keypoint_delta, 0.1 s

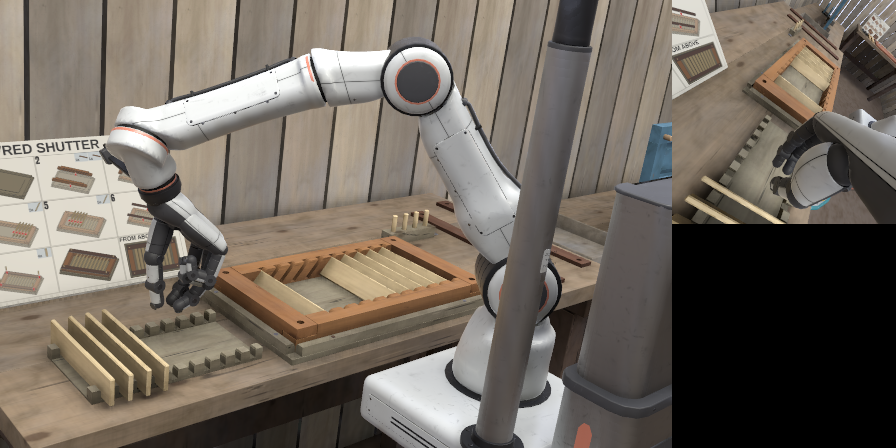R -209 619 1320, -18 97 -14, 76 23 61, 13, tips 22 49 177, 34 84 178, 9 83 178, -14 57 93, -31 55 85. Base. Camera 725, 4 33 94, 99 -11 0

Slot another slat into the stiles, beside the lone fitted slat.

R468511469509505508503501502t500500500r500500500l500500500 B500500500
